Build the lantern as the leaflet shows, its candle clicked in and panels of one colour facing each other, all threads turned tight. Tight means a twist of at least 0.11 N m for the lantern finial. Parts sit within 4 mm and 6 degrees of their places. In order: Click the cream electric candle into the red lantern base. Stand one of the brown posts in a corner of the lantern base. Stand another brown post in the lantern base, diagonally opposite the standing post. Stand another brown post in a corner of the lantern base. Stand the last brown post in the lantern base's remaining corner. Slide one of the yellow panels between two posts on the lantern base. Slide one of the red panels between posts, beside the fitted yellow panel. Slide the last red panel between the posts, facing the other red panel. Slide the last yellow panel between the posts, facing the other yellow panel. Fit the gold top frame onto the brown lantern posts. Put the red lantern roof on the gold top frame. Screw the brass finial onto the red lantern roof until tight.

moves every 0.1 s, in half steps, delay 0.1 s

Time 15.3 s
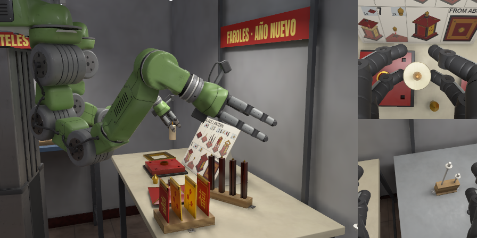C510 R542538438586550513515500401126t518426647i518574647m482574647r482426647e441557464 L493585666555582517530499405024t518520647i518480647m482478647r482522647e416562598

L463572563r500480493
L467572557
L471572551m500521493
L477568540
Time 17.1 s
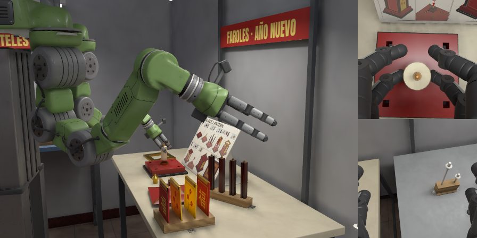C510 R542538438586550513515499401126t518426647i518574647m482574647r482426647e441557464 L481616688554582518531500405024t518520647i518480647m482478647r482522647e415570607

hold
Lr500475490
L499504498m500526489
L499508498
L499508498
L500506500m500527489
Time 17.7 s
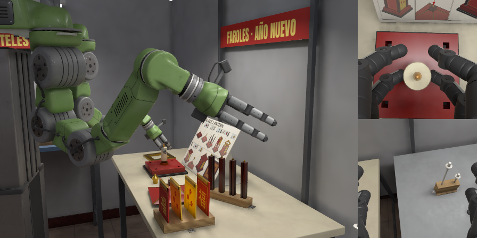C510 R542538438586550513515499401126t518426647i518574647m482574647r482426647e441557464 L481617688554582518531500405024t518520647i518480647m482478647r482522647e415570607

L498504501r500474489
L497502499
hold
hold
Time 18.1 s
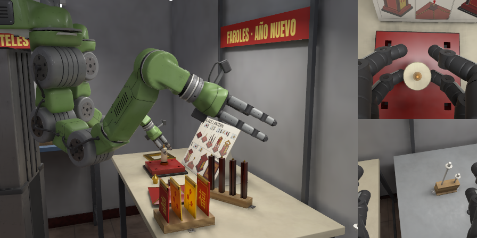C510 R542538438586550513515499401126t518426647i518574647m482574647r482426647e441557464 L482618688554582518531500405024t518520647i518480647m482478647r482522647e415570607

Lm500528488r500473489
hold
Lr500473488
L499502498
L499504498m500529488r500472488
L497506499
L498508501m500529487
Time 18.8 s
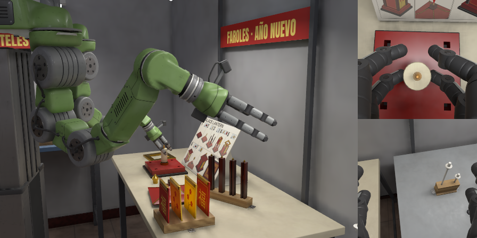C510 R542538438586550513515499401126t518426647i518574647m482574647r482426647e441557464 L482619688554582518531500405024t518520647i518480647m482478647r482522647e415571606

L498510501
L497510499m500530487
L497508499r500471488
L497506499r500471487
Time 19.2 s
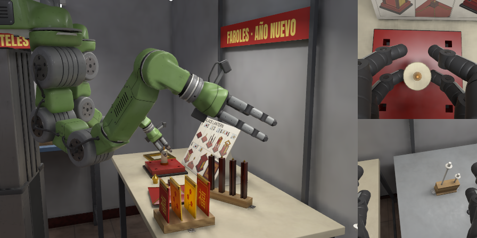C510 R542538438586550513515499401126t518426647i518574647m482574647r482426647e441557464 L482621688554582518531500405024t518520647i518480647m482478647r482522647e415571607

hold
Lm500531486
Lr500470487
hold
L499502498
L499506498
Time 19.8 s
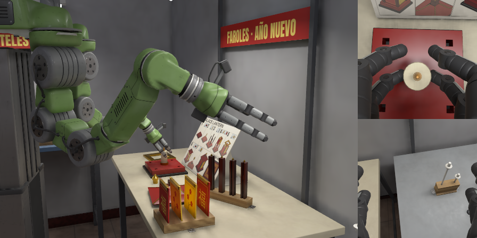C510 R542538438586550513515499401126t518426647i518574647m482574647r482426647e441557464 L482622688554582518531500405024t518520647i518480647m482478647r482522647e415571607

L497510499m500532486
L497514499r500469486
L497520499m500532485
L499524498
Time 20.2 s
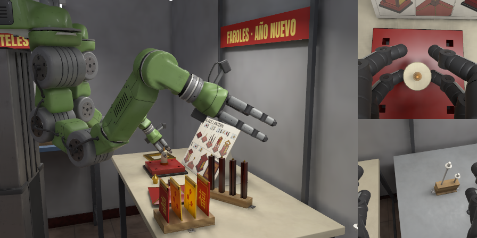C510 R542538437586550513515500401126t518426647i518574647m482574647r482426647e441557464 L482623688555582518531500405024t518520647i518480647m482479647r482522647e415572607

L497528499
L496532497
L496534497m500532486r500468486
hold
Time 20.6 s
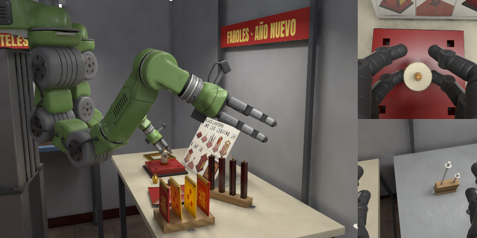C510 R541539437586550513515500401126t518426647i518574647m482574647r482426647e441557464 L482623688555581519532501405024t518520647i518480647m482479646r482522646e415572607

Lr500467486
hold
Lm500532487r500466487
L496524497
L496512497r500465486
L498502496r500465486
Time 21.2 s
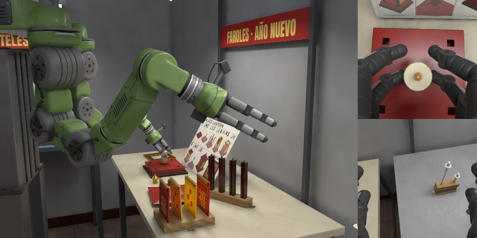C510 R542539437586550513515500401126t518426647i518574647m482574647r482426647e441557464 L482623688555582519532501405024t518520647i518480647m482479646r482522646e415572607

L499496498
L497492499
L497492499
hold
